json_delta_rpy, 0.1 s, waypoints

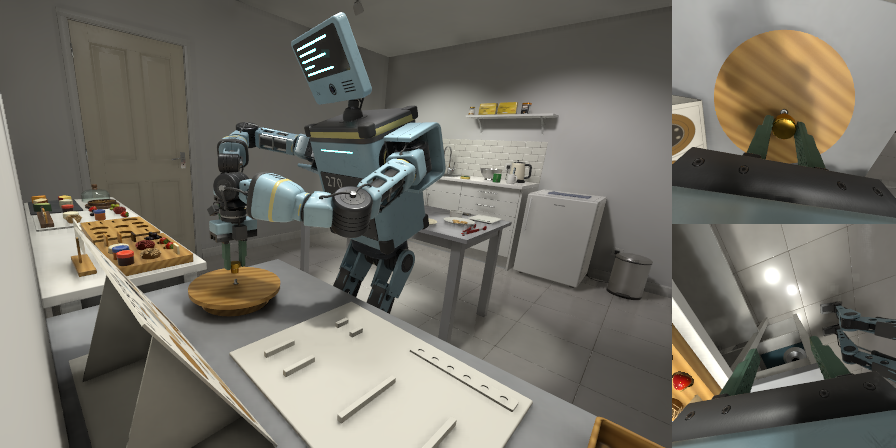R 413 -281 938, -1 0 -100, -100 -1 1, 70. L 545 89 909, 0 0 -100, -100 -7 0, 31. Base. Camera 842 880 1237, -61 -75 -25, -78 62 5

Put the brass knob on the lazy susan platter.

{"right": {"position": {"x": -0.1, "y": -0.1, "z": 0.0}}, "left": {"position": {"x": 0.1, "y": 0.6, "z": -7.4}, "rotation": {"roll": -0.1, "pitch": -0.2, "yaw": -0.7}, "grip": 0.19}, "base": {"forward": -0.1, "left": -0.6, "turn_left": 0.0}}
